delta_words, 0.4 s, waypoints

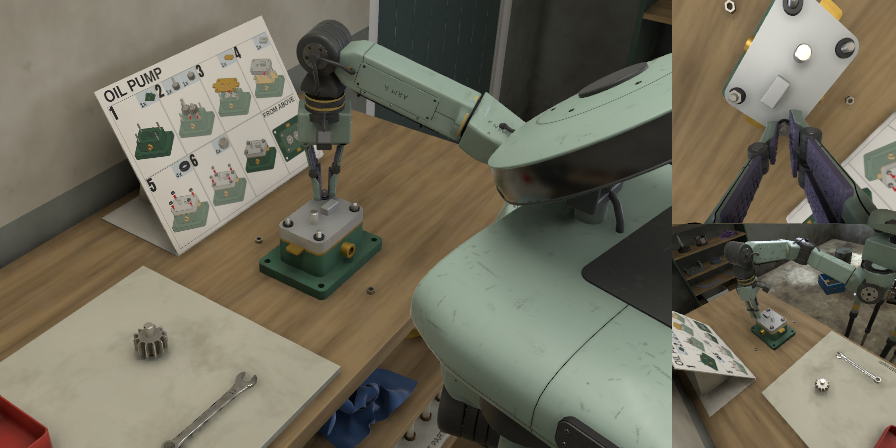R -12 738 1168, 0 100 0, -100 0 0, 11. Base. Camera 848, 1 57 82, 100 -1 0

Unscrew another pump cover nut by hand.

R right 0 ccw 43 close 11 B500500500
